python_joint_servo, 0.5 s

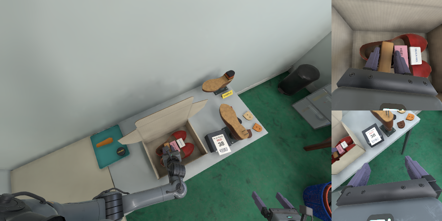R joints -19 100 -58 125 28 -12 -110, 289 -406 1078, 62 23 -75, 31 -95 -4, 94. L joints -1 -8 -55 61 71 -41 -149, 363 59 876, 52 38 -77, 59 -81 0, 40. Torso joints 681. Base. Head 20 66. Camera 216 20 1791, 38 14 -91, 34 -94 0
right.servo_j([-0.328, 1.753, -1.020, 2.184, 0.491, -0.217, -1.912])
right.gripper.move(0.094)
left.servo_j([-0.013, -0.146, -0.969, 1.057, 1.231, -0.717, -2.596])
left.gripper.move(0.040)
torso.move(0.681)
base.move(0.000, 0.000, 0.000)
head.move(0.349, 1.150)

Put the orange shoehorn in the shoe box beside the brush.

right.servo_j([-0.328, 1.752, -1.020, 2.185, 0.491, -0.218, -1.913])
left.servo_j([-0.123, 0.130, -1.051, 1.556, 1.306, -0.801, -2.874])
left.gripper.move(0.043)
